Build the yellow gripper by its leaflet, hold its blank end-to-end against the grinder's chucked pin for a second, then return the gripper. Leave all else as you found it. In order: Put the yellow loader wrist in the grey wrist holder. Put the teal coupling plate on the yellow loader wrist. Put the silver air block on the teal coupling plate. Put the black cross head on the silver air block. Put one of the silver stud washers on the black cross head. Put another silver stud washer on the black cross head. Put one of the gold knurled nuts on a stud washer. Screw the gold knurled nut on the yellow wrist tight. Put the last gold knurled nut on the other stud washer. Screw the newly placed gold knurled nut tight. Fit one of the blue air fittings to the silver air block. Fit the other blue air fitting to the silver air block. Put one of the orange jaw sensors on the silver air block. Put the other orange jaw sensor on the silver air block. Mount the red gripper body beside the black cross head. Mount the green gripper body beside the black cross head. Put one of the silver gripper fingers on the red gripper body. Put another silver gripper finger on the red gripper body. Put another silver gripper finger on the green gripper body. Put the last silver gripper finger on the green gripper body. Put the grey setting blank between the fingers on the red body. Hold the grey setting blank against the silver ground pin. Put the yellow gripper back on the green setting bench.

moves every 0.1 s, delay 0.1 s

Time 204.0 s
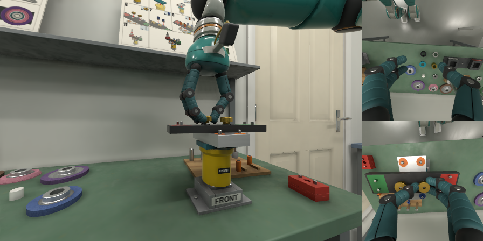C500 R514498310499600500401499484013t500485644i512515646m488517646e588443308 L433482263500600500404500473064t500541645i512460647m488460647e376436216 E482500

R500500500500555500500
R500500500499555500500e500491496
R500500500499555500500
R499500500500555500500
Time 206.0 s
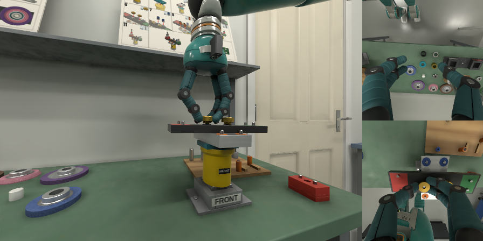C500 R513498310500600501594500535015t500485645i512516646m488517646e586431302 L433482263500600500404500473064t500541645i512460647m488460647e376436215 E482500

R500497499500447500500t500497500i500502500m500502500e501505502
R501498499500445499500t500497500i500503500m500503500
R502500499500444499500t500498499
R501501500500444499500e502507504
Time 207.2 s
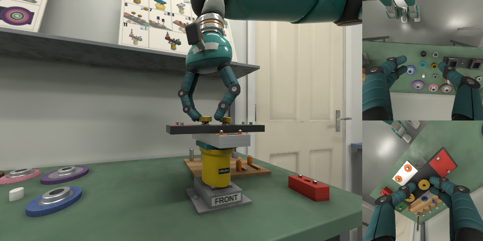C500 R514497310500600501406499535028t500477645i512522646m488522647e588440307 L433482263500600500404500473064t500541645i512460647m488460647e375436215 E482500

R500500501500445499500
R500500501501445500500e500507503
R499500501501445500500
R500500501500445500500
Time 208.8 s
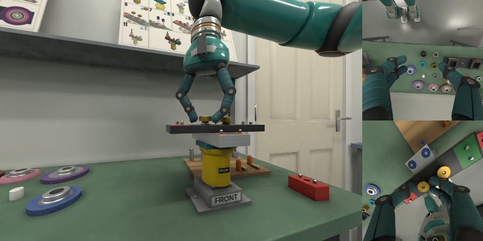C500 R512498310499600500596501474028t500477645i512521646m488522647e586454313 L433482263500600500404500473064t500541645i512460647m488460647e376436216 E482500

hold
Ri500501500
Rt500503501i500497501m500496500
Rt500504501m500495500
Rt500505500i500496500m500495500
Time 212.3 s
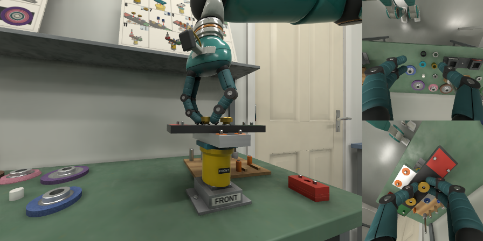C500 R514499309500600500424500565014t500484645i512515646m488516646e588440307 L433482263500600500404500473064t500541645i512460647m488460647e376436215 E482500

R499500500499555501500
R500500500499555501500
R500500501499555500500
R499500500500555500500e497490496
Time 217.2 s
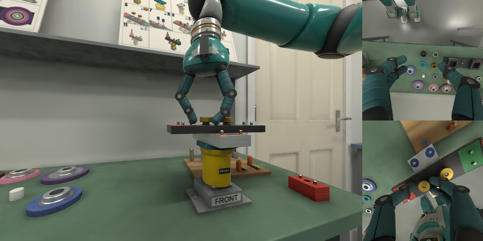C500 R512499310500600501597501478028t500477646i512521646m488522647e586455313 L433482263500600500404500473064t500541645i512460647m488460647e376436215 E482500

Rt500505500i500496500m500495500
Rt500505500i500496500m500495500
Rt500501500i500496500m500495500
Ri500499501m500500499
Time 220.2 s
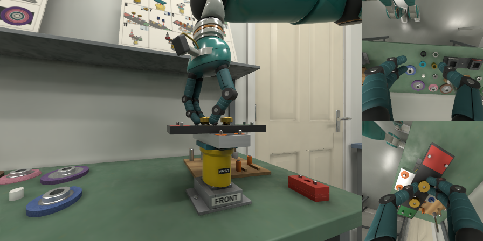C500 R514499309500600501438499579013t500485644i512516646m488515646e588440307 L433482263500600500404500473064t500541645i512460647m488460647e376436215 E482500

R499500500500556500500
R499500500500556500500
R499500501500555501500e499492496
R499500502499555501500
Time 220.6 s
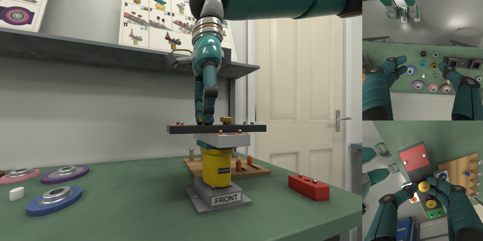C500 R513499309500600501516499599013t500485644i512516646m488515646e588437306 L433482263500600500404500473064t500541645i512460647m488460647e376436216 E482500

R500500500500500500500
hold
hold
Rt500526487
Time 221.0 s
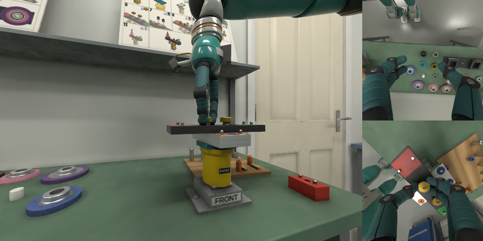C500 R513499309500600501535500594013t500485644i512515646m488515646e587436305 L433482263500600500404500473064t500541645i512460647m488460647e376436215 E482500

hold
Rt500525487i500479490m500480491
R500499501t500512495i500490496m500490497
R500498501t500500499i500500501m500500501
R500498500500485500500t500499500i500501500m500502500
R501500500501463500500t500498500i500503500m500503500e501503501
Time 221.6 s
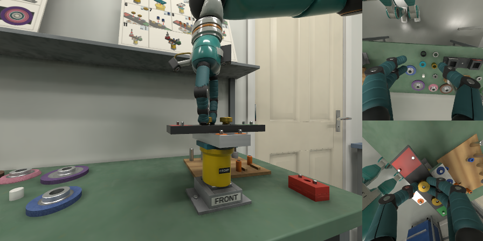C500 R513499309499600501535500594016t500483645i512516646m488516646e587436305 L433482263500600500404500473064t500541645i512460647m488460647e376436215 E482500

R501501500501463500500t500497500i500503499m500503499
R500501500500481500500i500503499m500503499
Rt500498500
R500500500t500498500i500502500m500502500
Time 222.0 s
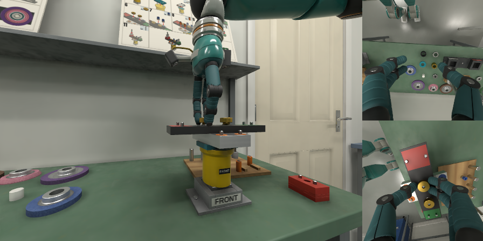C500 R513499309499600501493499600023t500480645i512520646m488519646e588438306 L433482263500600500404500473064t500541645i512460647m488460647e376436215 E482500

Rt500499501i500501501m500501501
Rt500504501i500497501m500497501
hold
R500501500t500505500i500495500m500495500
Rt500499500i500495500m500495500
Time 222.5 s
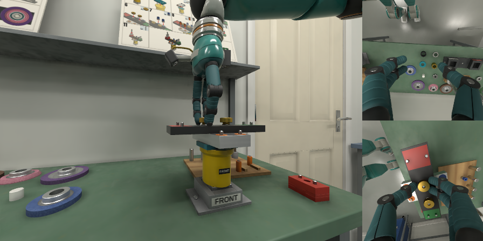C500 R513499309499600501494499600021t500481646i512519647m488519647e588438306 L433482263500600500404500473064t500541645i512460647m488460647e376436215 E482500

Rt500502500i500499500m500499500
Rt500513495i500491497m500492497
Rt500524489i500484493m500485493
Rt500529484i500478490m500479490
Rt500527485
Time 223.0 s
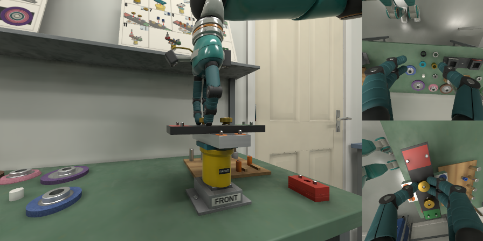C500 R513499309499600500494499600014t500485645i512516646m488516646e588438306 L433482263500600500404500473064t500541645i512460647m488460647e376436215 E482500

Rt500527486
R500500500500506500500
R500500500500514500500
R500500500500519500500
R500500500500521500500
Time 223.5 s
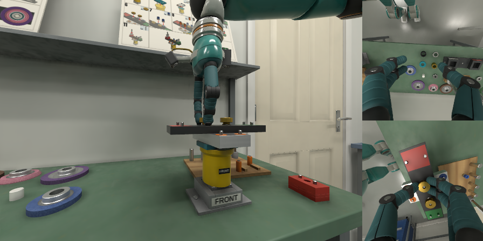C500 R513499309499600501503499600014t500485645i512516646m488516646e588438306 L433482263500600500404500473064t500541645i512460647m488460647e376436215 E482500

R500500500500522500500
R500500500499522500500m500477490e499494497
R500500500499521500500
R501500500500521500500
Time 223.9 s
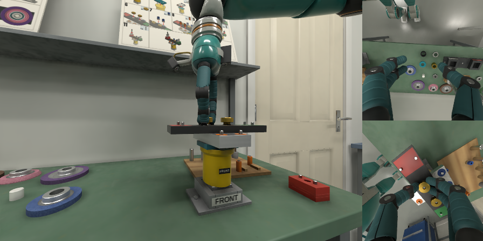C500 R513499309499600501537500593013t500485645i512514646m488517646e587435305 L433482263500600500404500473064t500541645i512460647m488460647e376436215 E482500

R501501500500517500500
hold
hold
Rt500525487i500482492m500478490
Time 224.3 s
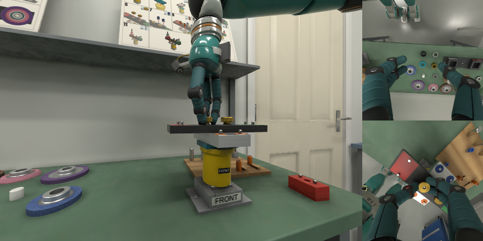C500 R512499309499600501553500585014t500485645i512515646m488517646e587435305 L433482263500600500404500473064t500541645i512460647m488460647e376436215 E482500

Rt500512495i500491497m500489496
Rt500499500i500500501m500500501
R501502500t500498500i500502500m500501500
Rt500498500i500503500m500502500
Rt500498500i500503500m500503500
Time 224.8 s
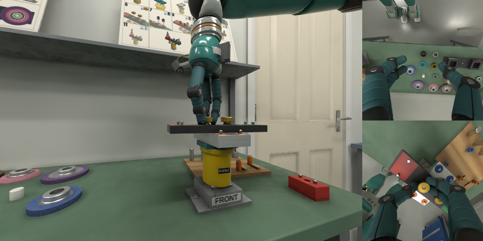C500 R512499309499600501553500585018t500482645i512516647m488518646e587435305 L433482263500600500404500473064t500541645i512460647m488460647e376436215 E482500

R501501499t500499500i500502500
R501496500t500499500m500503500
R501490500i500501499
R500484501500501500500m500499500
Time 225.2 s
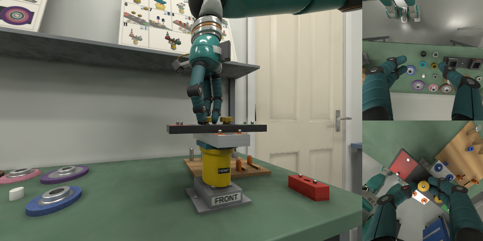C500 R513497309500600501554500584022t500481645i512519646m488521646e587434304 L433482263500600500404500473064t500541645i512460647m488460647e376436215 E482500

R498482503500503500500
R495486510500506499500t500498500i500501500m500499500
R492491518500509498500i500502501
R489497527500511498500
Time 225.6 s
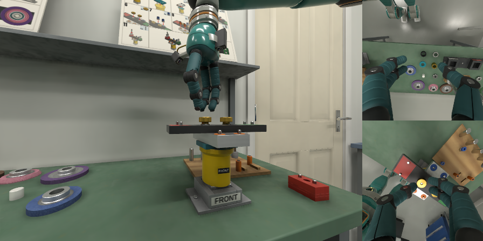C500 R511491312501600501559499581023t500480645i512519645m488520646e586433304 L433482263500600500404500473064t500541645i512460647m488460647e375436216 E482500

R488504531500513498500
R492513530500514497500t500499500e482503508
R497522527500514497500e486505507
R503534524500516497500
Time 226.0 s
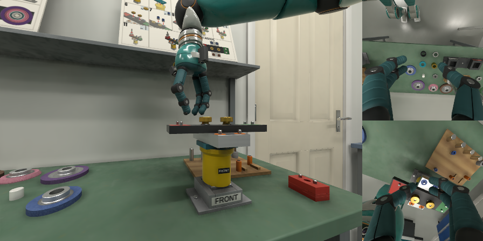C500 R507496326505600499575497566025t500478645i512520646m488520646e576434308 L433482263500600500404500473064t500541645i512460647m488460647e376436216 E482500

R508544522499519497500
R513547518499520497500
R517545511499519497500
R520538503499517497500
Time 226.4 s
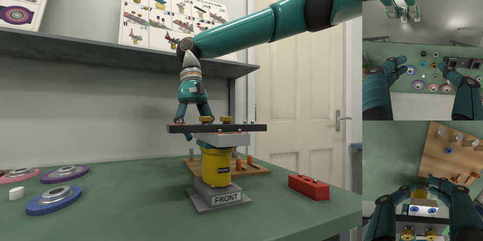C500 R513515334509599495591494542025t500478645i512520646m488520646e576442312 L433482263500600500404500473064t500541645i512460647m488460647e376436215 E482500

R521530497499515498500e512508500
R517519494500510499500
R512511494500505499500
R506505496
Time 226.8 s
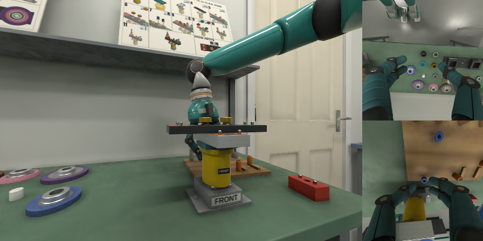C500 R519524332511599493596492527025t500478645i512520646m488520646e580445312 L433482263500600500404500473064t500541645i512460647m488460647e375436215 E482500

hold
hold
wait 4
R500502501t500501500i500499500m500499500
R499504501t500510497i500492498m500492498
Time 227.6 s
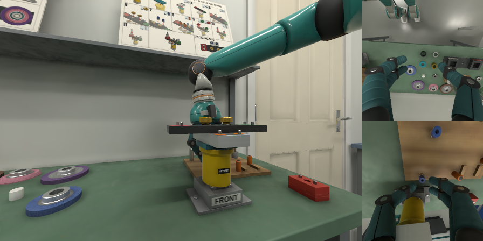C500 R520525331511599493596491527025t500478645i512520646m488520646e581445312 L433482263500600500404500473064t500541645i512460647m488460647e376436215 E482500

R499507501t500502500i500498500m500499500
R499509501499499500500t500511496i500491497m500491497
R499510501t500498502i500501501m500501501
R500510500t500504499i500497499m500497499
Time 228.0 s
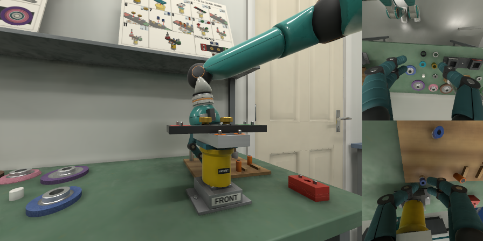C500 R520527332511599492596491527015t500484644i512516645m488516645e580446313 L433482263500600500404500473064t500541645i512460647m488460647e376436215 E482500

R500507500t500495503i500504502m500504502
R500504500
R500502500
hold
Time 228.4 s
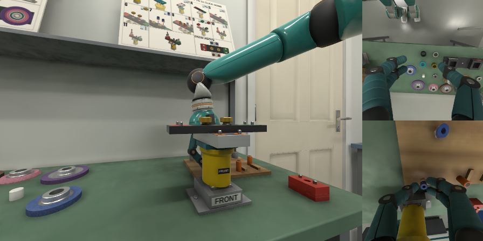C500 R520530332511599492596492528016t500483645i512516646m488516646e579448313 L433482263500600500404500473064t500541645i512460647m488460647e376436215 E482500

Rt500499500
hold
Rt500505500i500496500m500496500
Ri500495500m500495500
Rt500506500i500495500
Rt500506500i500495500m500495500
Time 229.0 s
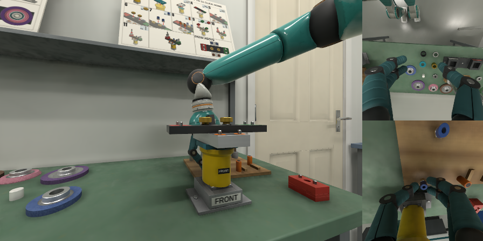C500 R520531332511599492596492528013t500485646i512515647m488515647e580448313 L433482263500600500404500473064t500541645i512460647m488460647e376436215 E482500

Rt500506500i500495500m500495500
Rt500501500i500495500m500499500
Rt500504498i500498499m500498499
Rt500509496i500495497m500494497
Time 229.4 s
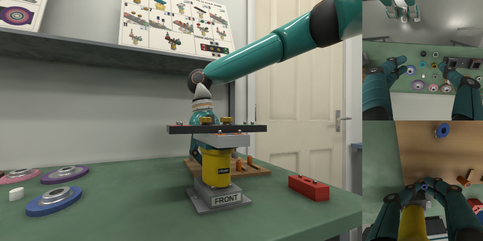C500 R520531332511599492596492528006t500488647i512511647m488512647e580448313 L433482263500600500404500473064t500541645i512460647m488460647e376436215 E482500

Rt500513494i500492496m500491496
Rt500510495i500494497m500492497
Rt500509496i500494498
R500495500m500492497
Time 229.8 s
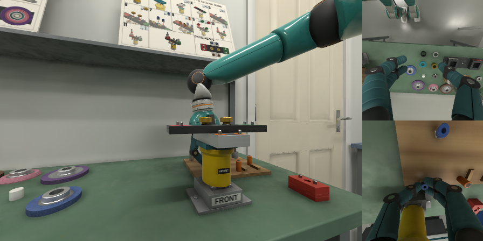C500 R520531332511599492596492528003t500491645i512510646m488512646e580448313 L433482263500600500404500473064t500541645i512460647m488460647e376436215 E482500

R500490500t500509496
R501488502500497500500i500493497m500491497
R503490506500491500500t500510496
R506491511501483500500
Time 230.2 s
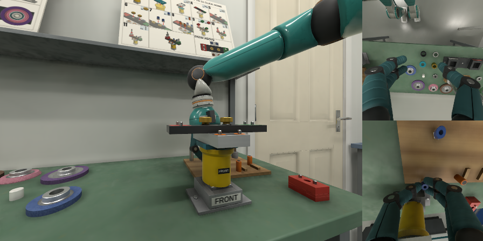C500 R520527332511599492595492529003t500491645i512510646m488512646e580447313 L433482263500600500404500473064t500541645i512460647m488460647e376436215 E482500

R510491515501475500500e504496497
R513490519501468500500i500493497
R515489520501463500500t500511495m500490496
R516486518500462500500i500492497
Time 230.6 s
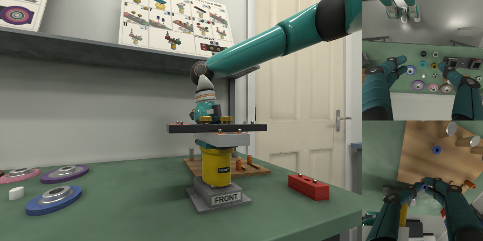C500 R525522340513599498575491566003t500491645i512510646m488512647e584446311 L433482263500600500404500473064t500541645i512460647m488460647e376436216 E482500

R517484516500462500500t500512494m500489495
R517481511501462500500e518495490
R516479504501462500500e520494488
R515476498501462500500t500512494i500491496m500490496e522494486
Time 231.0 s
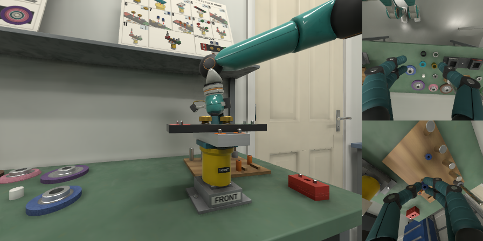C500 R531516345511599505535491593002t500491645i512509646m488511646e589445309 L433482263501600500404500473064t500541645i512460647m488460647e375436215 E482500

R513476494500462500500e521495486
R509476491500463500500e519495486
R504478488500465500500
R496481485500465500500
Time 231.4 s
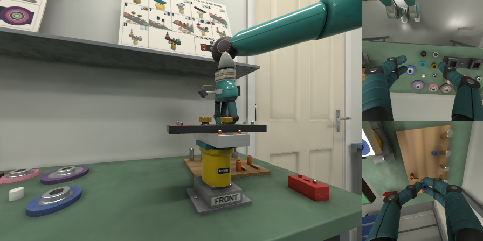C500 R536506343506599511480490597002t500491645i512509646m488511646e598443303 L433482263501600500404500473064t500541645i512460647m488460647e375436215 E482500

R490484482500464500500
R485488480499463500500
R483491480499462500500e500496498
R482492480499462500500e499496499
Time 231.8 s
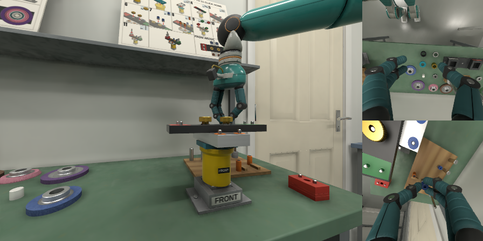C500 R533499336499599513432490573002t500491645i512509646m488511646e602442300 L433482263500600500404500473064t500541645i512460647m488460647e375436216 E482500

R482492480500463501500e498497500
R483493482499467501500
R486495486499472500500
R490498490499480500500
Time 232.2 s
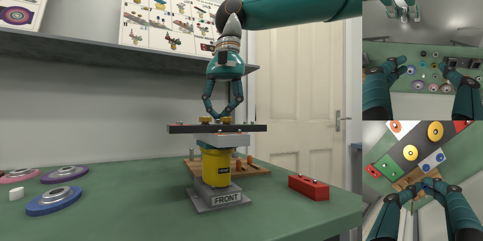C500 R525496328492599510405490528002t500491645i512509646m488511646e601441300 L433482263500600500404500473064t500541645i512460647m488460647e376436215 E482500

R494499494500488500500
R498499497500494500500
hold
R500500500
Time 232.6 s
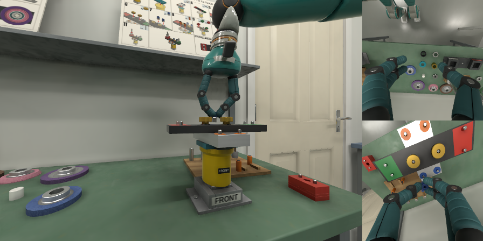C500 R522495324491599507401490507002t500491645i512509646m488511646e599441301 L433482263500600500404500473064t500541645i512460647m488460647e376436216 E482500

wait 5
R500501499
R500502499
R499502498
R499503498
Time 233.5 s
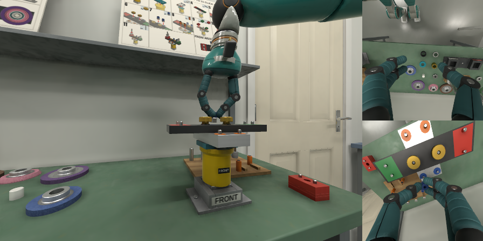C500 R522495324490599507401490507002t500491645i512509646m488511646e599441301 L433482263500600500404500473064t500541645i512460647m488460647e376436215 E482500

R499504498
R499505498
R500505498
R500505499
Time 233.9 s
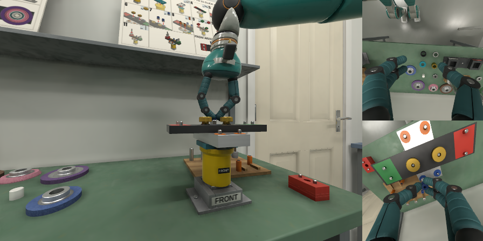C500 R522497323491599507401490507002t500491645i512509646m488511646e599442301 L433482263500600500404500473064t500541645i512460647m488460647e376436215 E482500

R500505500
R500506500
R500506500
R500505500
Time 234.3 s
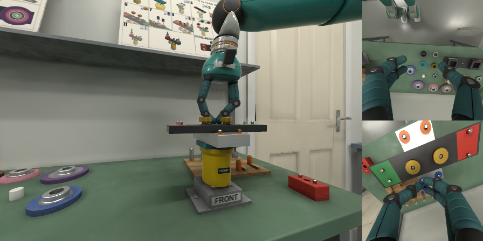C500 R522499323490599507401490507002t500491645i512509646m488511646e600442302 L433482263500600500404500473064t500541645i512460647m488460647e376436215 E482500

R500506500
R500500500500500500500
hold
hold
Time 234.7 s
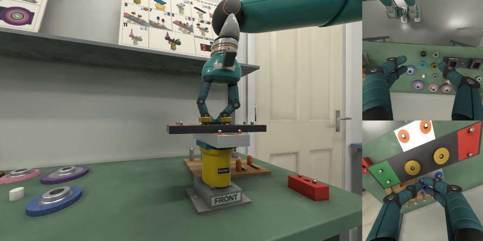C500 R522500323490599508401490507002t500491645i512509645m488511646e600442302 L433482263500600500404500473064t500541645i512460647m488460647e375436216 E482500

hold
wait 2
R500499500
R500497500
hold
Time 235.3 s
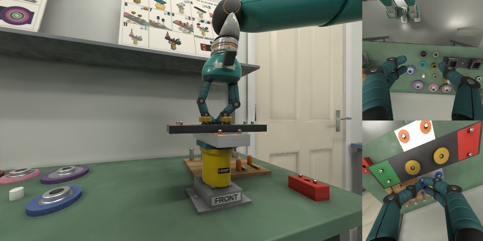C500 R522499323490599508401490507002t500491645i512509646m488511646e600442302 L433482263500600500404500473064t500541645i512460647m488460647e376436215 E482500

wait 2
R500497500
R500496500
R500495500
R500495500
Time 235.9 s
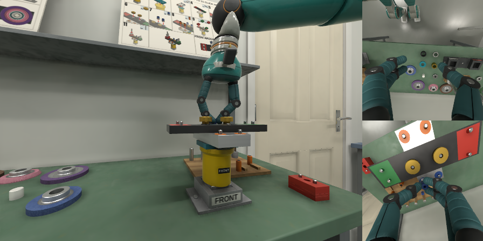C500 R521498323490599508401490507002t500491645i512509646m488511646e600442301 L433482263500600500404500473064t500541645i512460647m488460647e376436215 E482500

R500497500
R500498500
R500498500
R500498500
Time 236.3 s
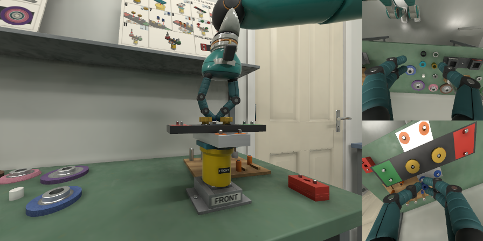C500 R521497323490599508401490507002t500491645i512509646m488511646e600442301 L433482263500600500404500473064t500541645i512460647m488460647e376436215 E482500

hold
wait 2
R500499500
R501498500
R501497501
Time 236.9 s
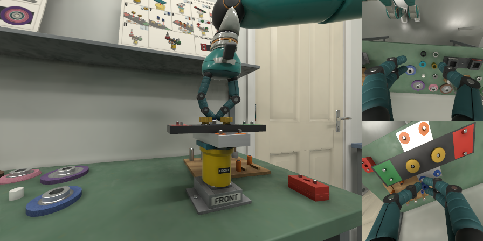C500 R522497323490599508401490507002t500491645i512509646m488511646e599442301 L433482263500600500404500473064t500541645i512460647m488460647e376436215 E482500

R501497503499500500500
R501497503
R501498502
R501499501
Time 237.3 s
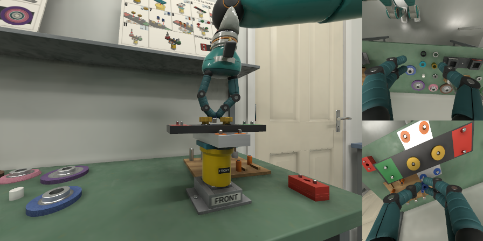C500 R522495324490599507401490507002t500491645i512509646m488511646e600442301 L433482263500600500404500473064t500541645i512460647m488460647e376436215 E482500

hold
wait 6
R500501500
R499502499
R499502498
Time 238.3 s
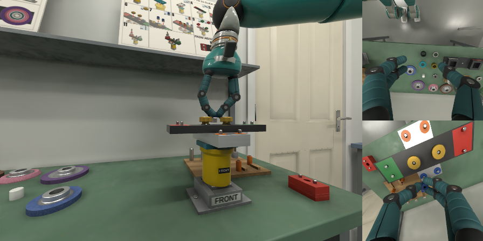C500 R522495324490599507401490507002t500491645i512509646m488511646e600442301 L433482263500600500404500473064t500541645i512460647m488460647e376436215 E482500

R499503498
R499504498501500500500
R499505498
R499505499
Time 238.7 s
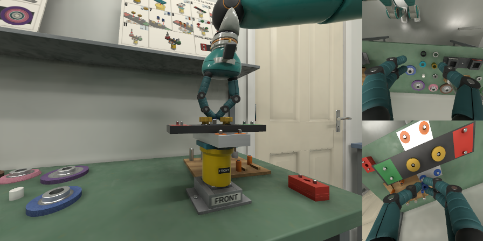C500 R522497323490599508401490507002t500491645i512509646m488511646e600442301 L433482263500600500404500473064t500541645i512460647m488460647e376436215 E482500

R499505500
R500506500
R500506500
R500505500
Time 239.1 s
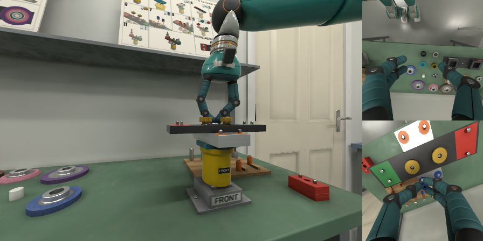C500 R521499323490599508401490507002t500491645i512509646m488511646e600443302 L433482263500600500404500473064t500541645i512460647m488460647e376436215 E482500

R500505500
R500506500
R500500500
hold
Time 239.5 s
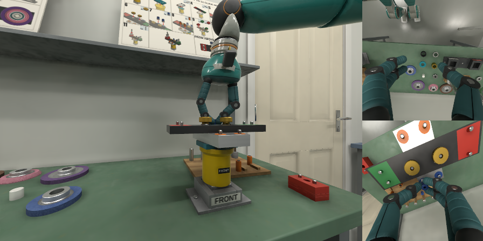C500 R521500323490599508401489507002t500491645i512509645m488511646e600443302 L433482263500600500404500473064t500541645i512460647m488460647e376436216 E482500

hold
hold
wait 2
R500499500
R500497500
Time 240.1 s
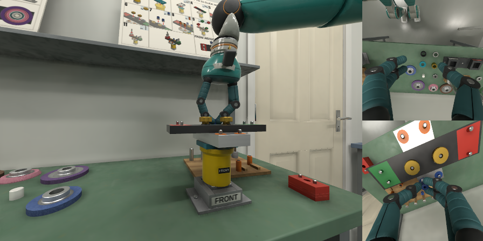C500 R521500323490599508401490507002t500491645i512509645m488511646e600443302 L433482263500600500404500473064t500541645i512460647m488460647e376436215 E482500

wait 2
Ri500492497
R500499500t500507496i500496498m500494497
Rt500498499i500503500m500501499
Rt500492500i500508500m500506500
Rt500491501i500508501m500506501
